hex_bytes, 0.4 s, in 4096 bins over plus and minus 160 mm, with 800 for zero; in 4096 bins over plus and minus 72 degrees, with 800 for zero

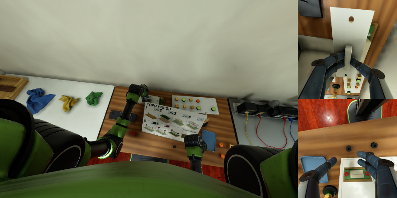R 308 861 72, 0 100 0, -98 0 19, 49, tips 0 -34 145, 12 32 146, -12 32 147. L -15 812 447, 25 97 -4, 18 0 98, 8, tips 0 13 144, 12 -13 146, -12 -12 146. Base. Camera 956, 0 88 48, 100 0 0

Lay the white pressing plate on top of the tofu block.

8017FF9168008008009BD800800800800800800800800800800800800800800800FFF800800800800800800800800800800800800
